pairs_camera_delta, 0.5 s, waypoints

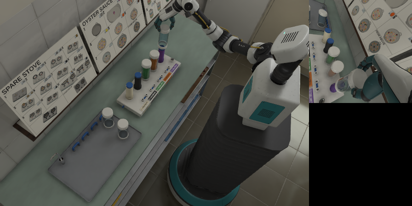R 58 -424 1608, -7 51 86, -98 13 -16, 51, tips 15 12 124, 24 78 125, 6 78 125, -10 43 56, -22 42 51. Base. Camera 1485, 8 -51 -86

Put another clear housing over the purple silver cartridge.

position x=-7 y=+40 z=+68 rotation rx=+0.1 ry=+0.0 rz=+0.0 grip=-14 thumb thumb_x=+1 thumb_y=+21 thumb_z=-3 index index_x=-1 index_y=-11 index_z=-1 middle middle_x=+0 middle_y=-10 middle_z=-2 ring ring_x=+0 ring_y=+0 ring_z=+0 little little_x=+1 little_y=-1 little_z=+1 | base forward=+0 left=+0 turn_left=+0.0
